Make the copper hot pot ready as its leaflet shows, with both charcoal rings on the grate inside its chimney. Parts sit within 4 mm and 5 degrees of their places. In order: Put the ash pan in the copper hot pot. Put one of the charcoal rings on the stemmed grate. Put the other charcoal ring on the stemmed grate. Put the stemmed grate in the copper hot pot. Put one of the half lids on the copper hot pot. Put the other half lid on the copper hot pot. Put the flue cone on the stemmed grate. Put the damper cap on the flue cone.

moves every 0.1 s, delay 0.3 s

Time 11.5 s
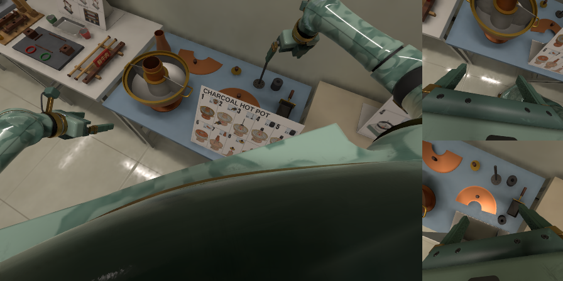C568 R569624386495595531599500515110e606569305 L404636326522582553593500462110e379576227 E482568

Re503512503 Le494511500
Re503511504 Le494511500
R500500500e503512504 Le494511500
Re503512504 Le494511501
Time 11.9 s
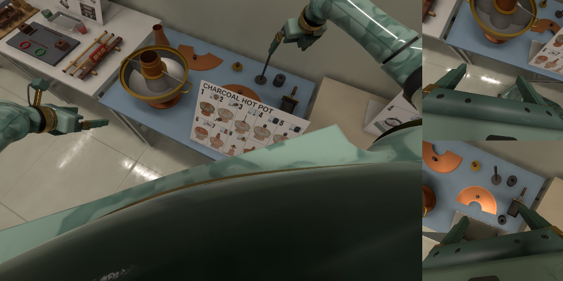C568 R570615385495595531599500515110e609565306 L404627325522582553593500462110e377572226 E482568

Re503512504 Le494511501
Re502512504 Le494512501
Re502512504 Le495512501
Re502512504 Le495511501
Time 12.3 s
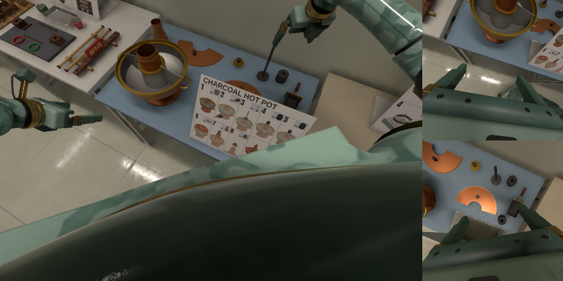C568 R570606384495595531599500515110e611562306 L405618324522582553592500462110e375568224 E482568

Re502512505 Le495510502
R500500500e501512505 Le495511502
Re501511505 Le495511502
Re501511505 Le495511502
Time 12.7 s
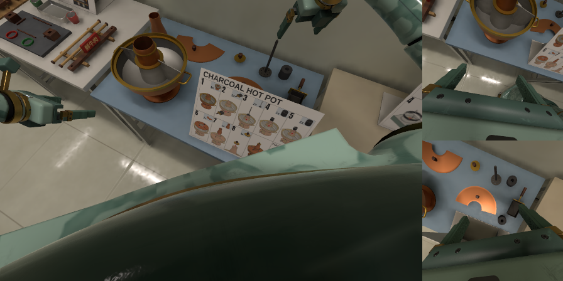C568 R570597382495595531599500515110e612558306 L405609322522582553593500462110e373564223 E482568

Re501512505 Le495511502
Re501512505 L501499500e495511503
Re501511506 Le496512503
R500500500e500512506 Le496512503
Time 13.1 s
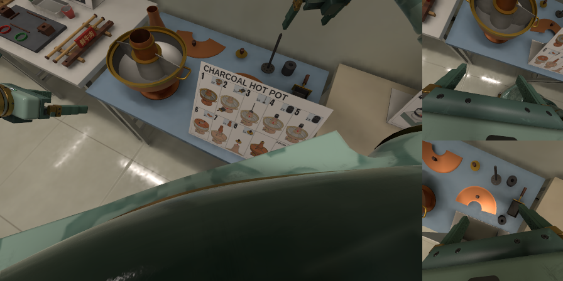C568 R571588380495595531599500515110e614554306 L406601320522582553592500462110e371560222 E482568

Re500512506 Le496511503
Re500511506 Le496511503
Re500509505 L500500500e496510503
R501500500e500508504 Le497508502
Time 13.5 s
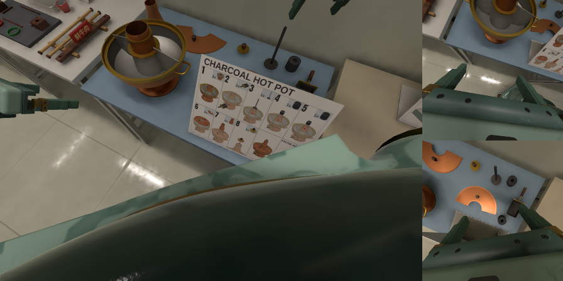C568 R572579378495595531599500515110e615551306 L407592318522582553593500462110e370556221 E482568

Re500507504 Le498507502
R500500500e500506504 Le498507502
Re500506504 Le498506502
Re499506503 Le498506502
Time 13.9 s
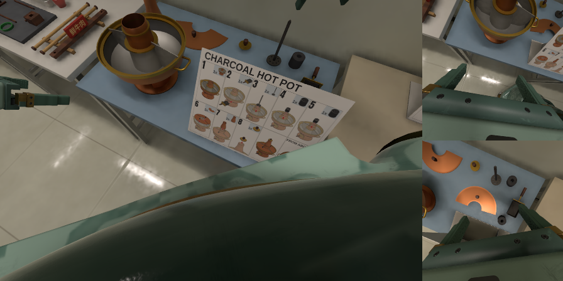C568 R573572376495595531599500515110e616548306 L407585316522582553592500462110e369553220 E482568

Re500505503 Le499505501
Re500504502 Le499505501
R500501500e500503502 Le499504501
Re500502502 L500501500
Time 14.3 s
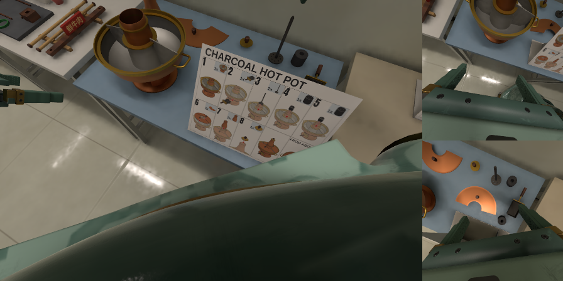C568 R573567375495595531599500515110e616546306 L408580314522582553592500462110e368552220 E482568

hold
hold
hold
hold
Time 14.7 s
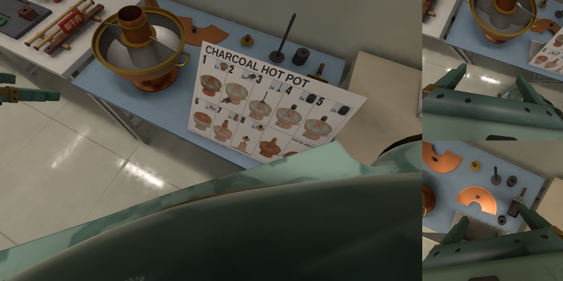C568 R573565374495595530599500515110e616545306 L408578313522582553592500462110e368551220 E482568

hold
E500499
E501483
E503455
E505423
E506403
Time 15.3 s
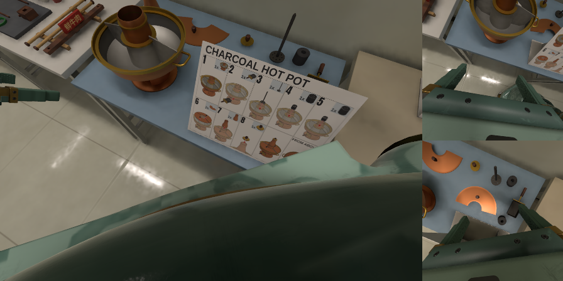C568 R573565374495595530599500515110e616545306 L408578313522582553592500462110e368551220 E482568

E506401
E505420
hold
hold
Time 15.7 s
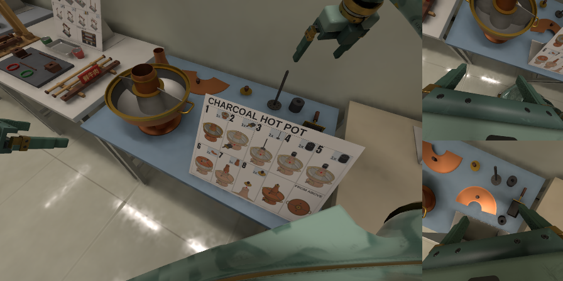C552 R575570368496595530599500513110e617549300 L409582310523582552592500461110e368555217 E483552

hold
hold
hold
hold
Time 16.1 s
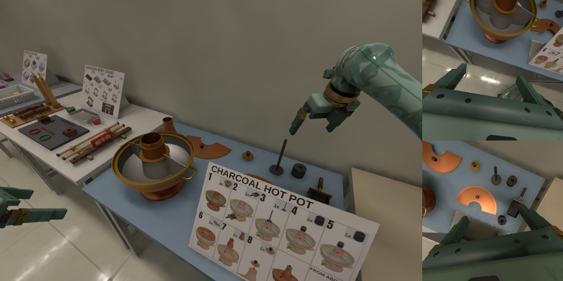C536 R577575364496595531599500512110e618555295 L410588308523582552591500459110e368561216 E484537

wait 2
Re503491499
Re506486496
R500499499e506484496
Re506484495
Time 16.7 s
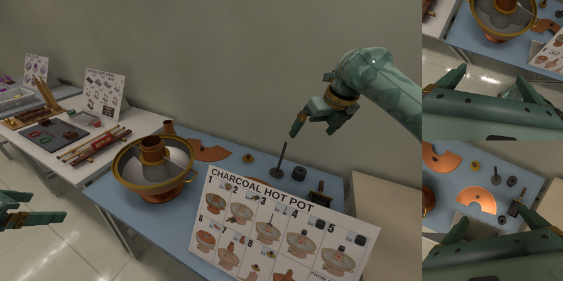C536 R577575364496595530599500512110e618555295 L410588308523582552591500459110e368561216 E484536

R500500499500500500500e504484497
Re503486497
Re502488498
Re502487498
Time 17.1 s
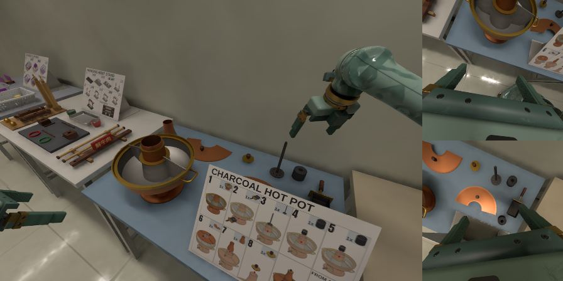C536 R578575363496595531599500512110e621548293 L410588308523582552591500459110e368561216 E484536

hold
Re502494497
hold
hold
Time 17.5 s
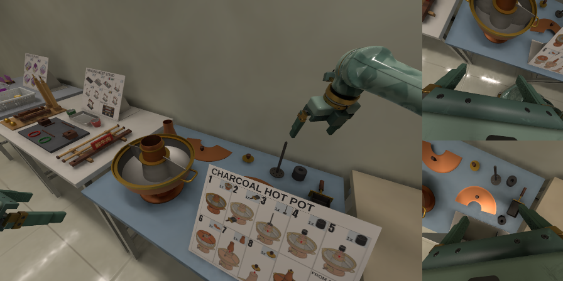C536 R578575363497595531599500512110e622542292 L410588308523582552591500459110e368561216 E484536

hold
R500499500
R501500500
R502502500500501500500
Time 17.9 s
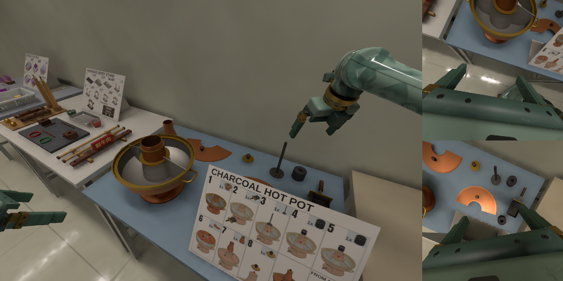C536 R577575364496595531599500512110e622541291 L410588308523582552591500459110e368561216 E484536

R507508501500503500500
R514518502499506500500
R521528502498510499500
R526535503498512500500
